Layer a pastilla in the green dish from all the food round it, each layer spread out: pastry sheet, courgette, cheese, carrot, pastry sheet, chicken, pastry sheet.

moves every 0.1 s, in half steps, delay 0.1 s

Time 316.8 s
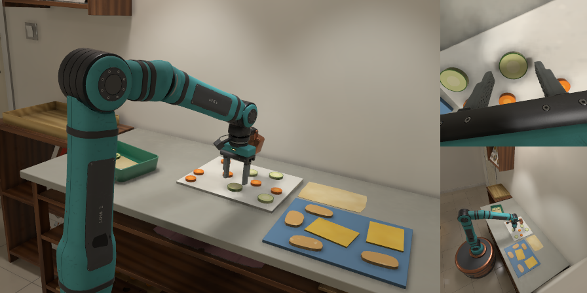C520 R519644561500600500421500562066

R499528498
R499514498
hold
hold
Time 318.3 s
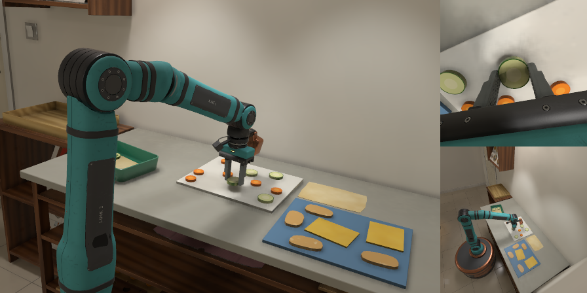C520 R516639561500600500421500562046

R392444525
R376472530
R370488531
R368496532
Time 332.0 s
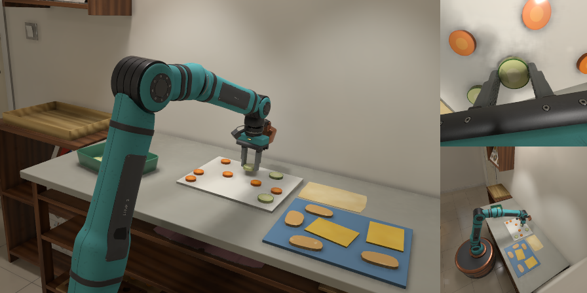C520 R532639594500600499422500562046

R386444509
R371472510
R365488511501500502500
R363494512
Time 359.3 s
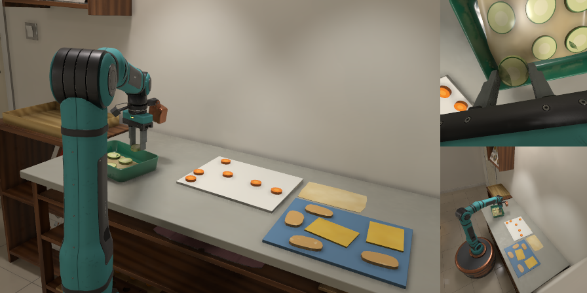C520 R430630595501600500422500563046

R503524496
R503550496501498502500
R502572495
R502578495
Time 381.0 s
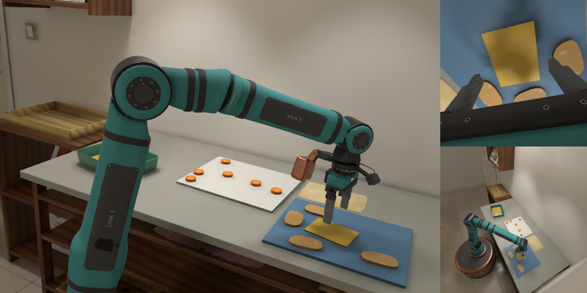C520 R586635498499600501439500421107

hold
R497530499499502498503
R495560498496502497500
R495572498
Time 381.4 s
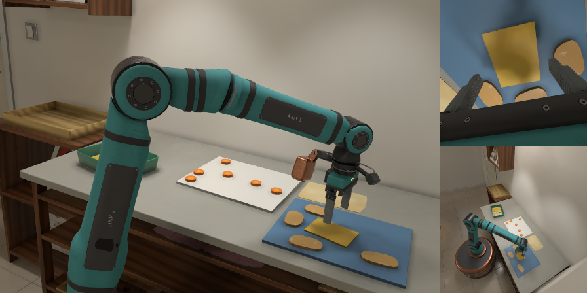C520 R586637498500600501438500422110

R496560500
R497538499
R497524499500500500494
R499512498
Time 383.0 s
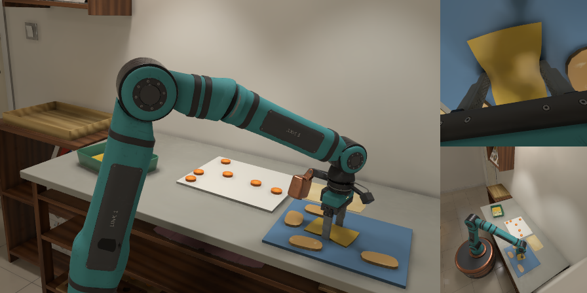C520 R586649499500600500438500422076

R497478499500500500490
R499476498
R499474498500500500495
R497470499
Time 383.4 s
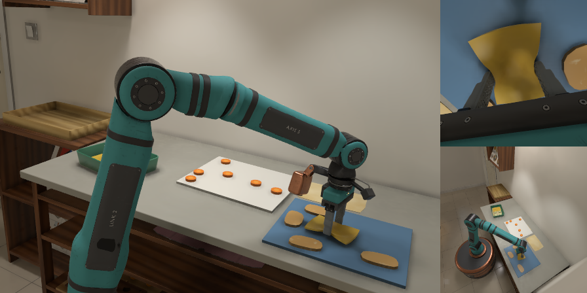C520 R586645498500600499438500422062

R497464499
R497460499
R497456499
R497452499
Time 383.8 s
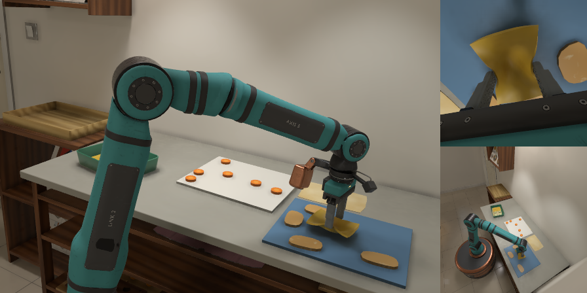C520 R586640498500600499438500422062

R498458501
R497474499
hold
hold
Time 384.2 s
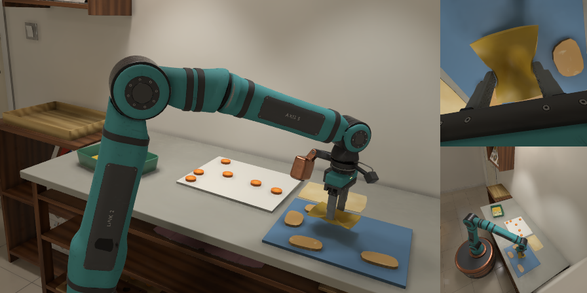C520 R586634499500600499438500422062

hold
hold
hold
R496496500
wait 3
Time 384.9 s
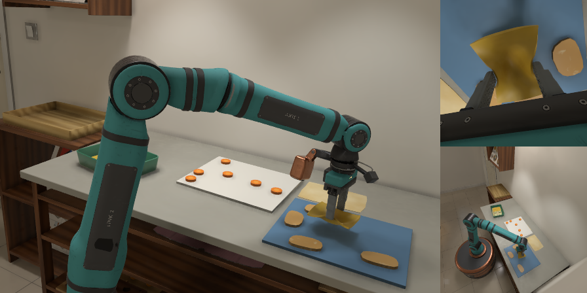C520 R585634499500600499438500422062

hold
R481496507500510500500
R466496517500518500500
R441494529499526498500
R422494541502528499500
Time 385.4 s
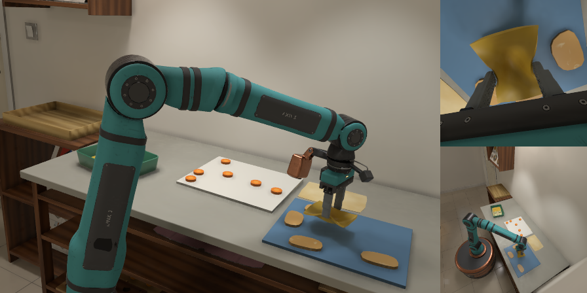C520 R581634501500600499431500427062

R401494551502528499500
R388494558502528499500
R382494563500528500500
R380492564500530500500
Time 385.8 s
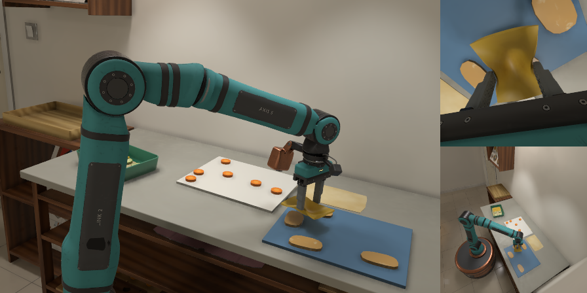C520 R566634509501600499421500438062

R379492562501530502500
R377492563503528501500
R377494563503528501500
R378494565503528501500
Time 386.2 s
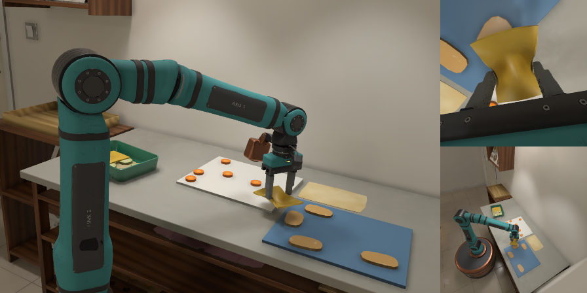C520 R546633520501600499412501453062

R379494562501528502500
R380492564501528502500
R377492563501528502500
R378492565503530501500
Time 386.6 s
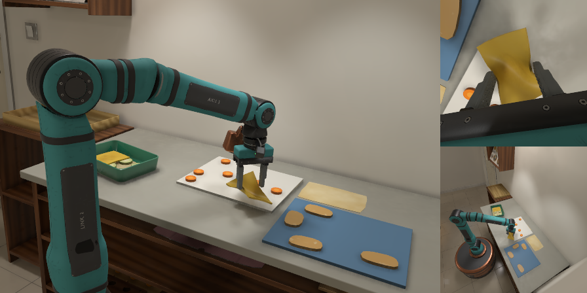C520 R524632533501600499404501470062

R377494563503530501500
R380494564503530501500
R380494564501528502500
R380494564501528502500
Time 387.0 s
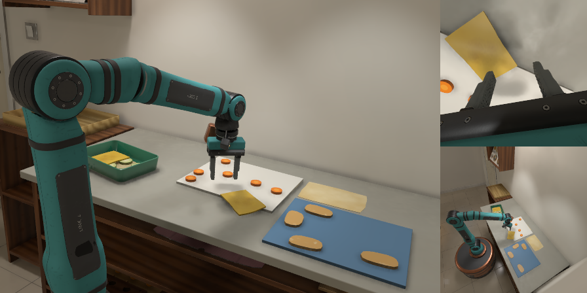C520 R503631544501600499401501488062

R380494564501528502500
R377492563503528501500
R378492565503528501500
R378492565501528502500
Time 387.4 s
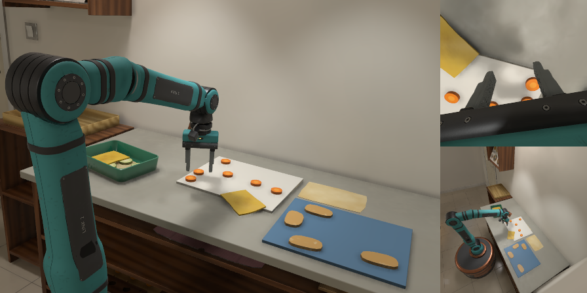C520 R486631554501600499400501503062

R380494564501530502500
R380494564501530502500
R379494562501530502500
R380492564501528502500
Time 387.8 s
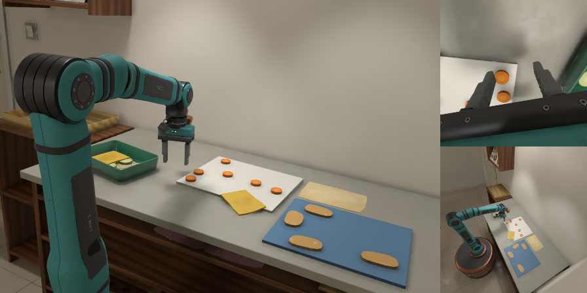C520 R466630565501600499402501520062

R380492564501528502500
R378494565503528501500
R378494565503528501500
R380492564501528502500
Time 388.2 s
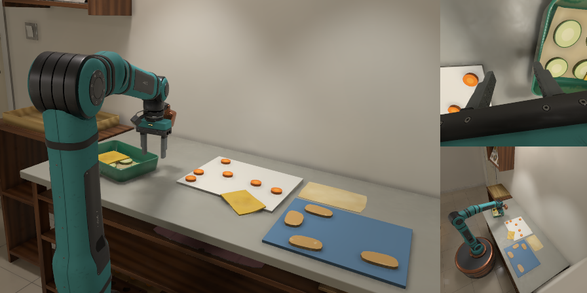C520 R443629578502600500408502538062

R387494560501530502500
R396494556501530502500
R415496544501530502500
R435494535501526502500
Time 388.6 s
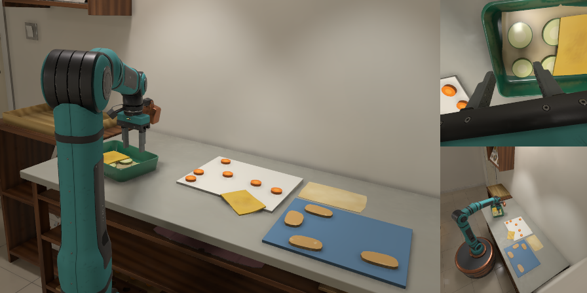C520 R427628586501600500414501552062

R461496521501518502500
R482496509501510502500
hold
hold
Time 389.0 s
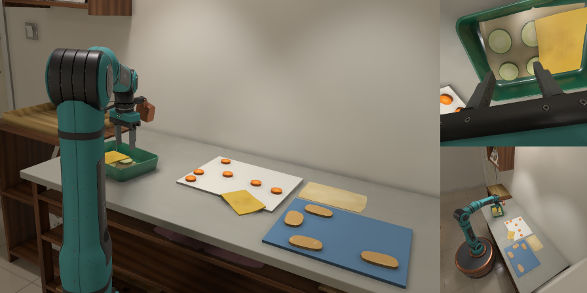C520 R420628590501600500420501560062

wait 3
R504498498
hold
hold
R503498496
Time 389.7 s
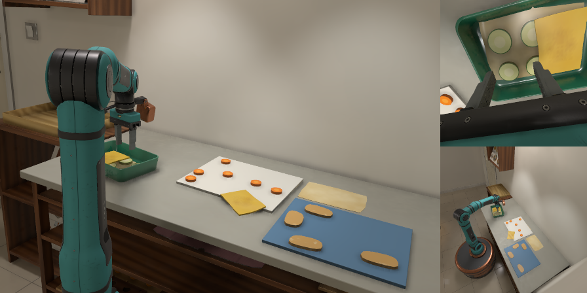C520 R420628590501600500420501561062

hold
R501498497
hold
R513498491500494500509
R537500480500482500500
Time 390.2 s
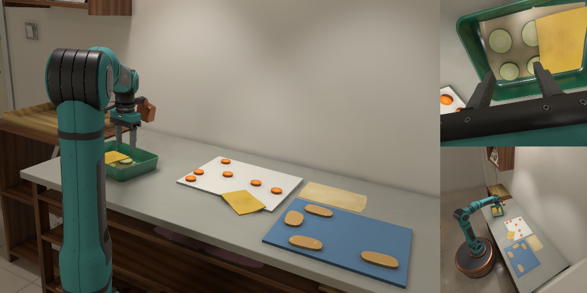C520 R421628590500600500420501561062

R567502464500472500512
R592502452500466500500
R610504443500464500508
R617504440500464500500
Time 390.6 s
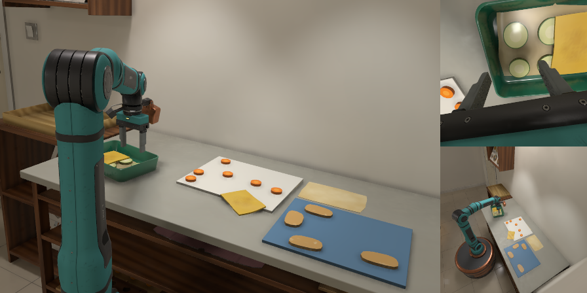C520 R430629586500600500413500549078

R619504439500464500507
R619504439500464500500
R619506439502464499508
R619506439501464497500
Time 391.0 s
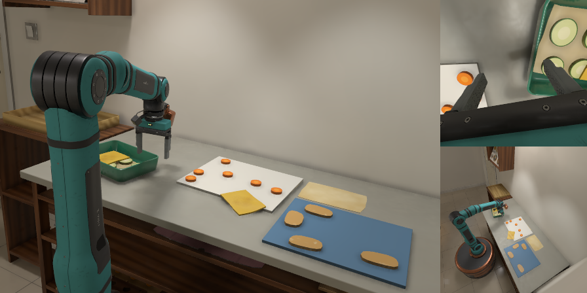C520 R450630576500600500404500530093

R621506438499464498507
R621504438499464498500
R621504438499464498500
R619504439499464498500
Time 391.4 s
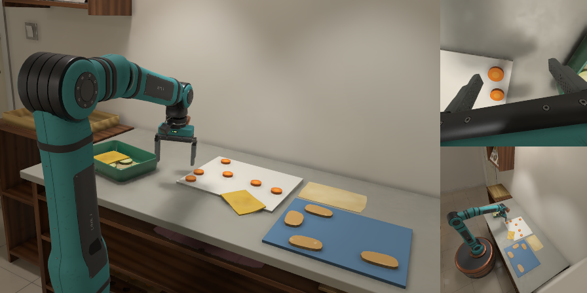C520 R472631564499600500400499506108

R619506439499464498500
R620506441499464498500
R620506441499464498500
R619504439499464498500
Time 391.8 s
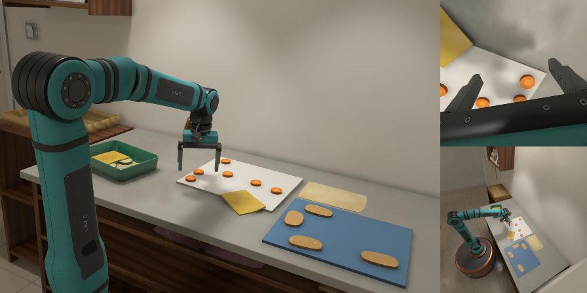C520 R490632555499600500401499487108

R621504438499464498500
R621504438499464498500
R612504442499464498500
R596504450499464498500
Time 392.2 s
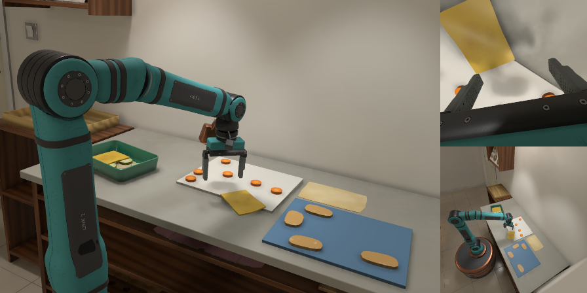C520 R513633543499600501407499464108

R569502464499470498500
R539500480
R516498492499492498500
hold
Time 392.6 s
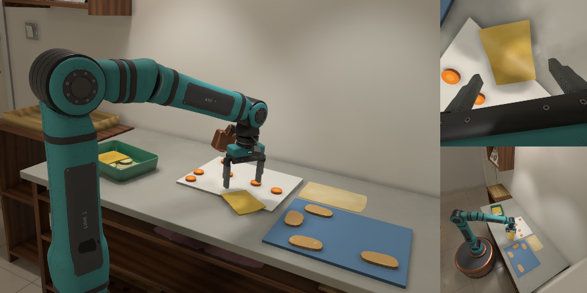C520 R523634538499600501413500450108

hold
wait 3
R497498499
R496498500
hold
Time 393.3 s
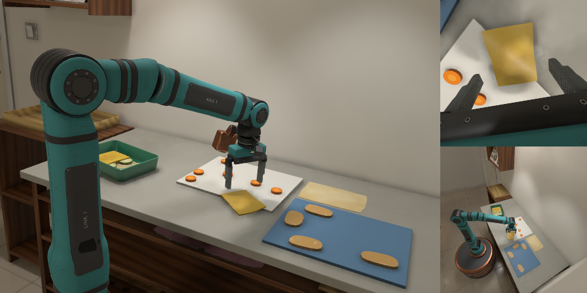C520 R524634538500600500414500449108

hold
hold
R500520500503502496500
R500540500505506491500
R500558500505508488500
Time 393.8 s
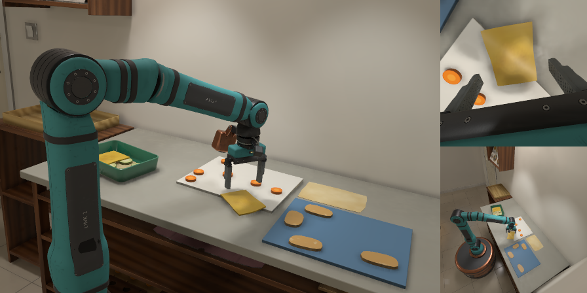C520 R524635538500600500414500449108

R500560500505508488500
R500552500505506491500
R500540500
R499528498
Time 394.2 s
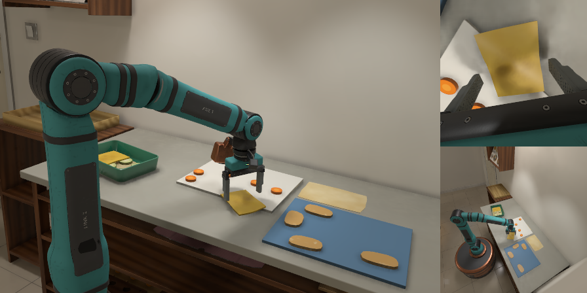C520 R524646538507600503412507454108

R499518498502500499495
R497512499
R497506499500500500496
R498504501
